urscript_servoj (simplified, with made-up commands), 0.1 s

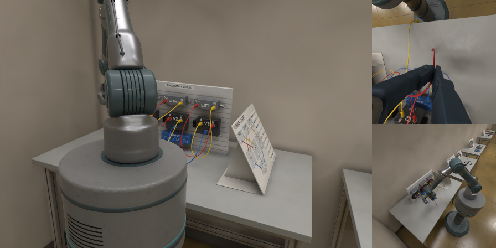R joints -48 39 105 -14 49 72, 393 332 212, 0 -28 -96, 23 93 -27, 2. Torso joints 314. Base. Camera -542 -455 593, 85 43 -31, 46 -89 3
servoj([-0.8341, 0.6756, 1.8355, -0.2459, 0.8550, 1.2531])
rq_move(249)
set_torso([0.314])
set_base([0.000, 0.000, 0.0000])

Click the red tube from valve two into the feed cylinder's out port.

servoj([-0.8373, 0.7194, 1.8015, -0.2059, 0.8445, 1.3328])
rq_move(254)
